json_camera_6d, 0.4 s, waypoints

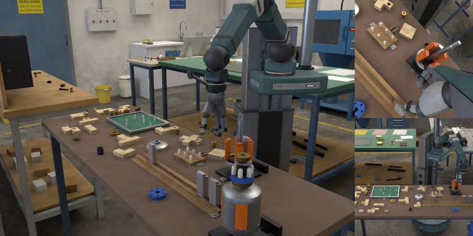R 88 45 1075, -45 89 -12, 63 41 66, 25, tips 16 41 124, 24 81 98, 4 83 104. Base. Camera 569, -2 -96 -29
{"arm": {"position": [0.088, 0.045, 1.075], "rotation": [-0.631, -0.218, 0.744, 0.633, 0.411, 0.657], "gripper": 0.025, "thumb": [0.016, 0.041, 0.124], "index": [0.024, 0.081, 0.098], "middle": [0.004, 0.083, 0.104]}, "base": [0.000, 0.000, 0.000]}

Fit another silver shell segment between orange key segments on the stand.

{"arm": {"position": [0.065, 0.148, 1.040], "rotation": [-0.674, -0.208, 0.709, 0.600, 0.406, 0.689], "gripper": 0.025, "thumb": [0.016, 0.041, 0.124], "index": [0.024, 0.082, 0.098], "middle": [0.004, 0.083, 0.104]}, "base": [0.000, 0.000, 0.000]}
